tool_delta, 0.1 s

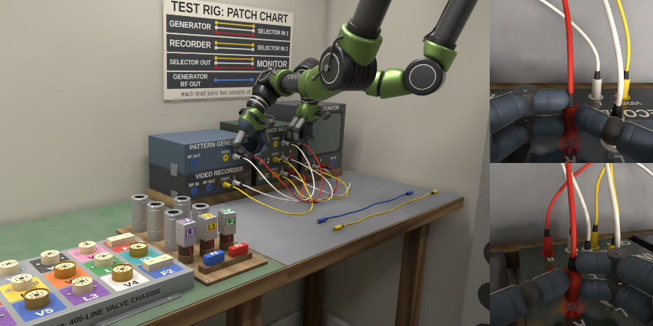R 176 264 1479, -28 94 -20, -61 -33 -72, 4, tips 0 -10 125, 12 11 129, -12 11 130. L 24 282 1342, -2 100 -1, -80 -2 -60, 4, tips 0 10 126, 12 -11 130, -12 -11 130. Base. Camera 413, 1 21 98, 100 -3 0

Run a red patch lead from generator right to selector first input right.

R493500499500500500496t500507496i500493496m500492495 L492501500500500500496t500491495i500508495m500510495 B500500500
